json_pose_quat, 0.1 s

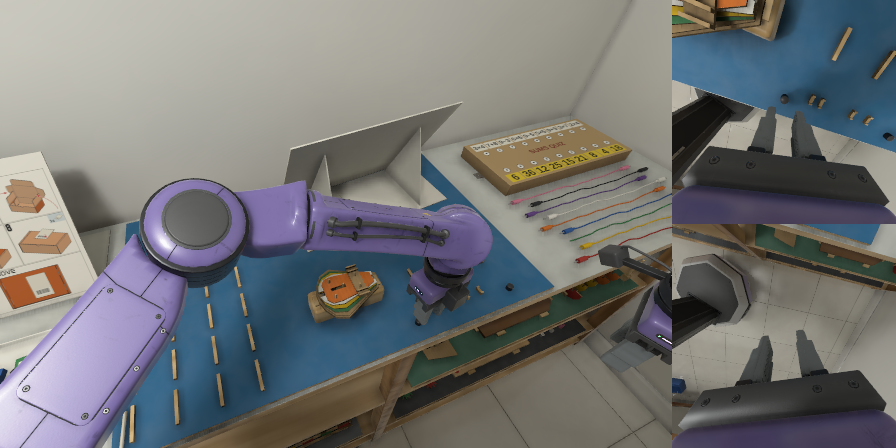R 359 -400 145, 0 0 -100, 74 -67 0, 35. L 448 -146 71, 0 0 -100, 57 -82 0, 25. Base. Camera 131 4 623, 69 4 -72, 6 -100 0
{"right": {"position": [0.359, -0.400, 0.145], "rotation": [0.001, 0.913, 0.407, 0.001], "gripper": 0.035}, "left": {"position": [0.448, -0.146, 0.071], "rotation": [0.001, 0.954, 0.301, -0.002], "gripper": 0.025}, "base": [0.000, 0.000, 0.000]}

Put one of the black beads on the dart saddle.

{"right": {"position": [0.359, -0.400, 0.146]}, "left": {"position": [0.451, -0.143, 0.063], "rotation": [0.002, 0.954, 0.301, 0.002], "gripper": 0.021}}
